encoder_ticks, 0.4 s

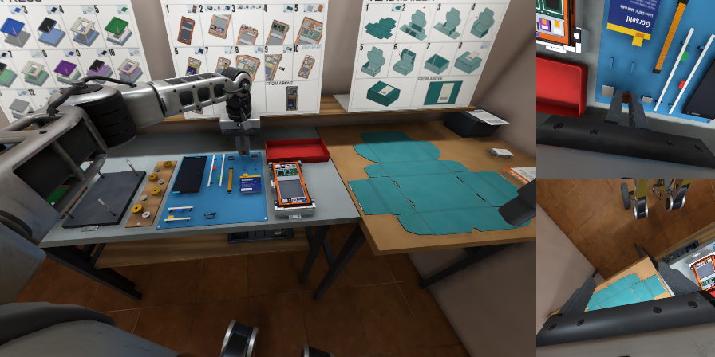R joints 121 69 -86 126 -60 109 -117, 295 -260 246, 0 0 -100, 0 100 0, 110. L joints 86 30 -90 59 -92 86 -130, 578 226 40, 0 0 -100, -34 94 0, 12. Torso joints 356. Base. Head 15 45. Camera 119 21 408, 68 18 -71, 26 -97 0
3429,2831,1064,3486,1363,3284,717,110,3026,2385,1021,2724,1000,3029,570,12,356,0,0,2048,2218,2560

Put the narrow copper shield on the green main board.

3429,2830,1064,3486,1363,3284,717,110,3044,2332,1027,2825,1002,3055,723,10,356,0,0,2048,2219,2560
